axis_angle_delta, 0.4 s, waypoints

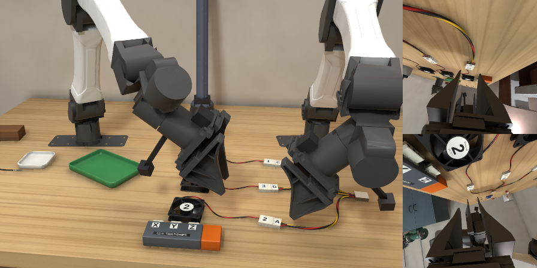R 410 33 885, 9 80 -60, -98 19 11, 42. L 430 168 846, -23 -62 -75, 95 -30 -5, 38. Camera 1000 4 1240, -91 -1 -41, -1 100 0

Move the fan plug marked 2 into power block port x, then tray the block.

right gripper: 4.2
left position: -0.5 -2.0 -3.1; rotation: -0.58 -0.74 -0.33 1.3
